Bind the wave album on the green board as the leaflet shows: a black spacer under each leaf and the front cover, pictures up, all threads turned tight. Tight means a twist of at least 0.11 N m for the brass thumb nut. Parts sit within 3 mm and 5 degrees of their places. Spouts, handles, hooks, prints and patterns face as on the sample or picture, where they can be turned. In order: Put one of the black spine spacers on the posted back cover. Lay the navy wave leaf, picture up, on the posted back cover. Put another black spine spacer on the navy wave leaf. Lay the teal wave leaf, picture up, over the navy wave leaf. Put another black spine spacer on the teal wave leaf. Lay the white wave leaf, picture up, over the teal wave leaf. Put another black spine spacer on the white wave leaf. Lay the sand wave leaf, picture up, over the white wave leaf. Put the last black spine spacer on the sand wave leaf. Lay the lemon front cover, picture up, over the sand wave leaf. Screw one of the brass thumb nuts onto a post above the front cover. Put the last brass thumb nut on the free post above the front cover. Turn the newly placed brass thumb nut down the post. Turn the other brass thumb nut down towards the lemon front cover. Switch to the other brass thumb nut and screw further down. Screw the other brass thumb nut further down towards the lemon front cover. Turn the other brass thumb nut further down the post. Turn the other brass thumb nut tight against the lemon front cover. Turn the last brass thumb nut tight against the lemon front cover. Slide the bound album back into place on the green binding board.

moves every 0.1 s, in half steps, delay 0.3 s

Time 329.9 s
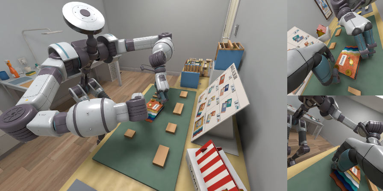C532 R484617404502591542505458591004t521546653i529571655m506570655e377581344 L520613414501600499477501597016t524467633i526416635m509446593e542549550

L500506497t500499500
L500512497t500496499i500503499m500500499
L501514499t500499500i500501500m499500500
L500514500t500499500i500501500m500500499
L500510500t500495498i500505498m500500497
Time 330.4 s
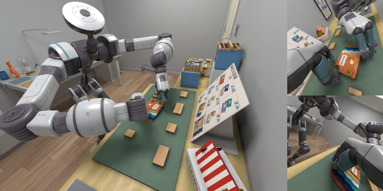C532 R484616404502591542505458591004t521546653i529571655m506570655e377581344 L520613413500600498477502597016t524467633i526416635m509446593e542550550

L499508501t500501500i499500500m501500500
Lt500498499i500504499m500500499
L500502500t500502501i500499501m500500502
hold
hold
